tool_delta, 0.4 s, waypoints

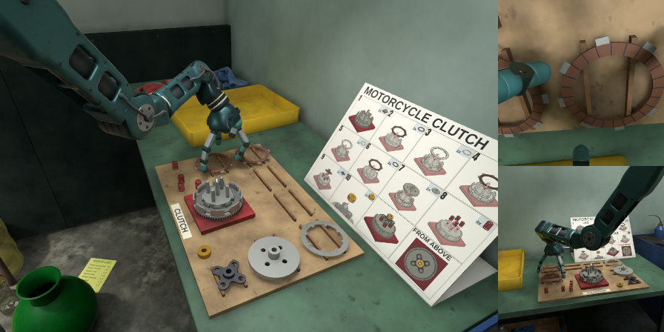R -65 490 789, 0 100 0, -98 0 20, 123, tips 0 -37 151, 74 43 151, -74 43 152. Base. Camera 546, 1 56 83, 100 -1 0

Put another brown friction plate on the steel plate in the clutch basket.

R500500528500500500501t500500500i500500500m499500500 B500500500
